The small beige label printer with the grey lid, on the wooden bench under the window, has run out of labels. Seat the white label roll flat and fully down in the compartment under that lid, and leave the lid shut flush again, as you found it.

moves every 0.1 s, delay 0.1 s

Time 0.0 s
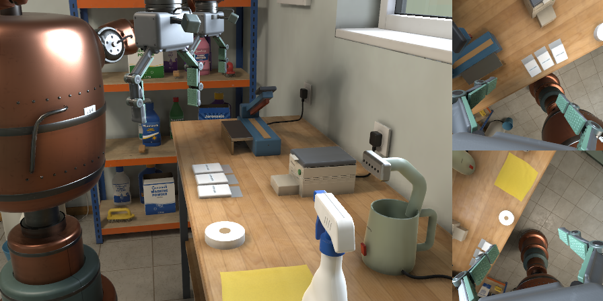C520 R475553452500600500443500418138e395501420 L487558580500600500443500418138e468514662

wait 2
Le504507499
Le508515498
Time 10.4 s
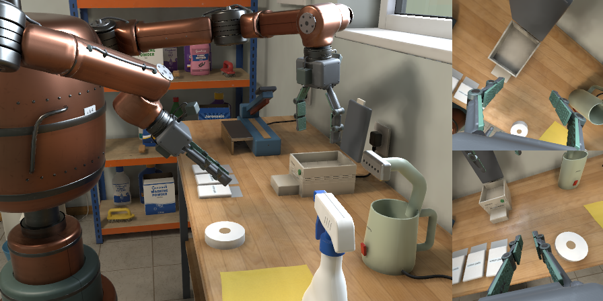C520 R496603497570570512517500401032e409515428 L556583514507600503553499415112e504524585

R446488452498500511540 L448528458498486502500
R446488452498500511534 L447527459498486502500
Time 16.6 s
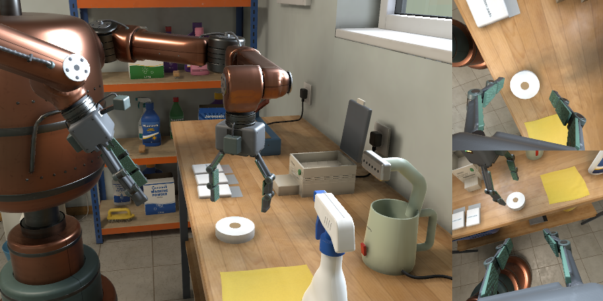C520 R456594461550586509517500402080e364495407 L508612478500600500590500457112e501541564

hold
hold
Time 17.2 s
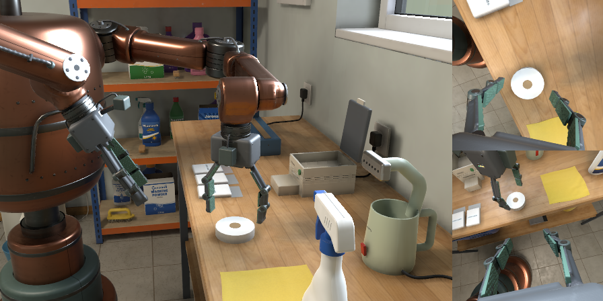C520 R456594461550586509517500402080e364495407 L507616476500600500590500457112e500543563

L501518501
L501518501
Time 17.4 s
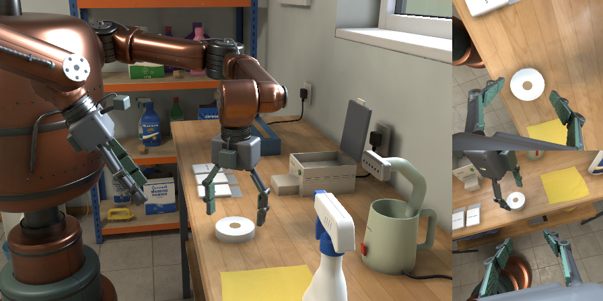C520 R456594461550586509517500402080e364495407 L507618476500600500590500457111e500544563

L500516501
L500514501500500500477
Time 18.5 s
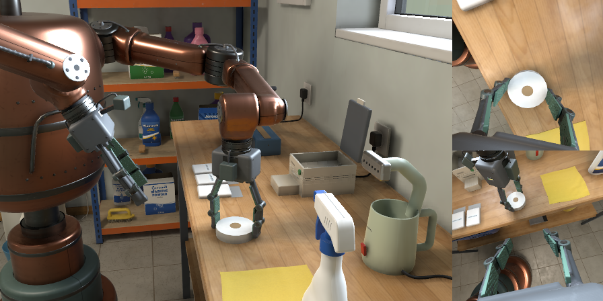C520 R456594461550586509517500402080e364495407 L507625477500600500590500457088e499548563

L521454523
L532457535
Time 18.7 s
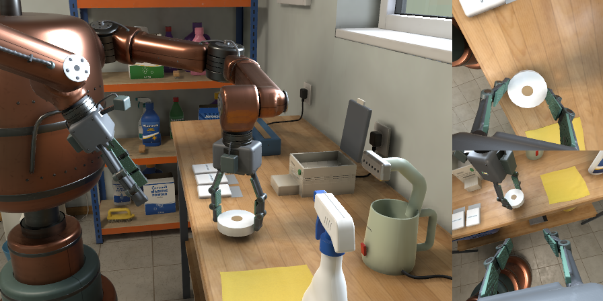C520 R456594461550586509517500402080e364495407 L508619478501600500590499457088e500544564

L540466543
L544472547
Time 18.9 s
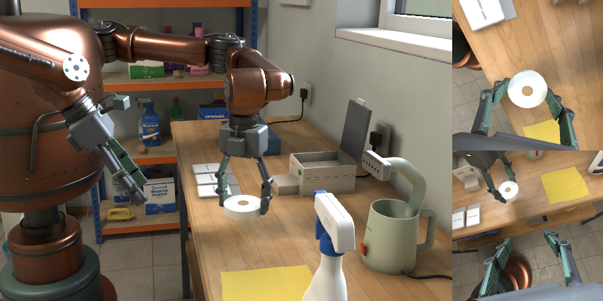C520 R456594461550586509517500402080e364495407 L513611483501600500590499457088e502540569

L546475549
L546475549
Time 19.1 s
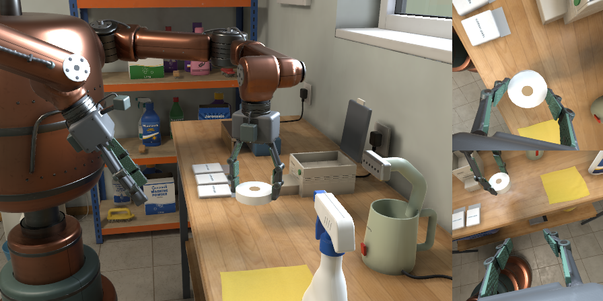C520 R456594461550586509517500402080e364495407 L520606491500600500590499457088e504537576

L546476549
L546479550
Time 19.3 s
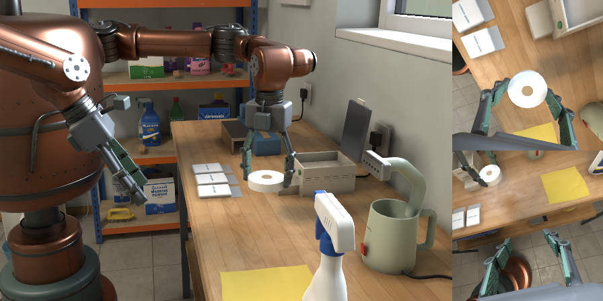C520 R456594461550586509517500402080e364495407 L526603497500600500590500457088e504535583

L546483551
L547488552
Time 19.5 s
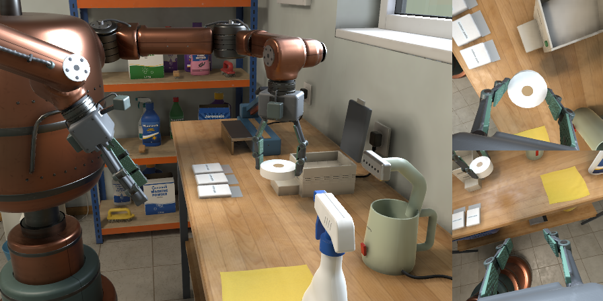C520 R456594461550586509517500402080e364495407 L535599507500600500590500457088e505533589

L548493552
L549497552
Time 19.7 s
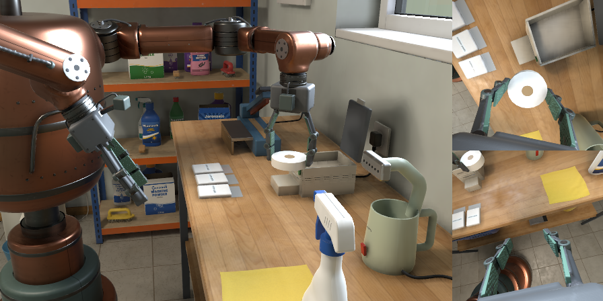C520 R456594461550586509517500402080e364495407 L541597514500600500590500457088e504532594

L548501551
L544505547
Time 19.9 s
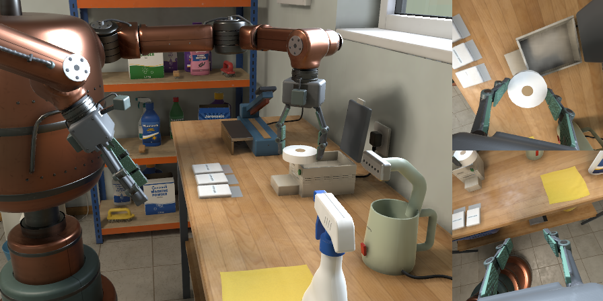C520 R456594461550586509517500402080e364495407 L549596523500600500590500457088e504531598

L538509541
L528508531
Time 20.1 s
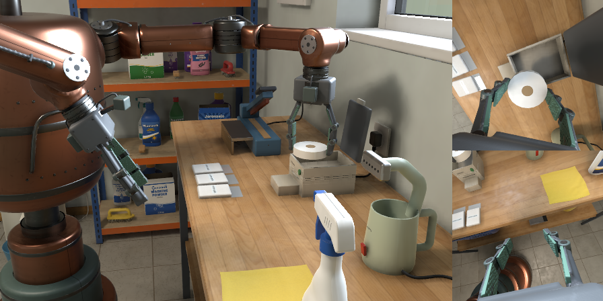C520 R456594461550586509517500402080e364495407 L559596533500600500590500457088e504531600

L519505520
L509502510
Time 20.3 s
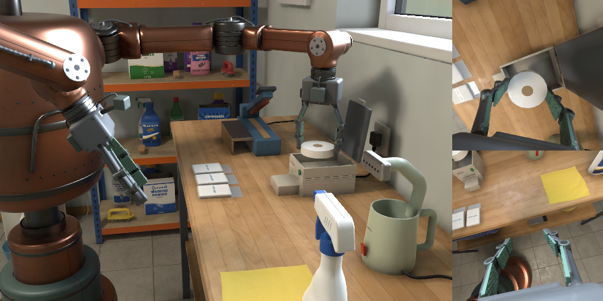C520 R456594461550586509517500402080e364495407 L565598539500600500590500457088e504532601

hold
hold
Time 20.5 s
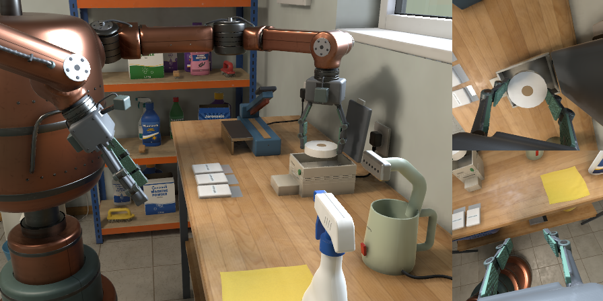C520 R456594461550586509517500402080e364495407 L567599541500600500590500457088e504533602

hold
L501507501
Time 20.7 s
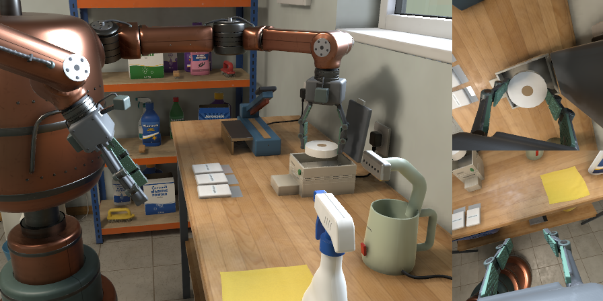C520 R456594461550586509517500402080e364495407 L567599542500600500590500457088e504533602

L501515501
L501524501
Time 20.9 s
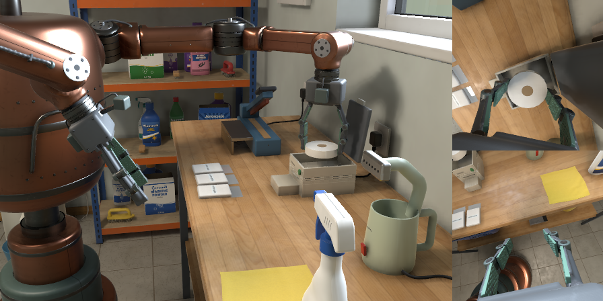C520 R456594461550586509517500402080e364495407 L567600542500600500590500457088e504533602

L501527500500499500500
L500524500
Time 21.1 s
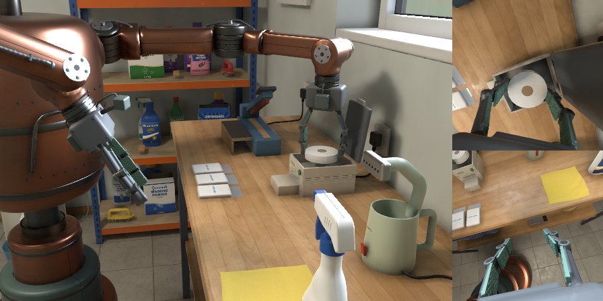C520 R456594461550586509517500402080e364495407 L567604542500600500590500457088e504535601

L499518500
L499512500
